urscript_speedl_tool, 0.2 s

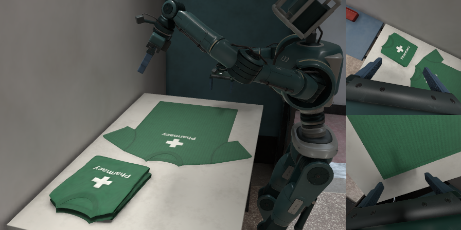R 278 729 1976, -1 100 1, -91 -1 42, 110. L -101 346 1194, -49 87 4, 8 0 100, 110. Base. Camera 1658, 0 41 91, 100 1 0

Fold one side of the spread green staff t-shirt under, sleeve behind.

speedl(in_tool([0.049, 0.022, 0.039, 0.06, 0.00, -0.49]), a=5) # right
rq_move(0) # right
speedl(in_tool([0.000, 0.000, 0.000, 0.00, 0.00, 0.00]), a=5) # left
rq_move(0) # left
set_base([0.000, 0.000, 0.00])
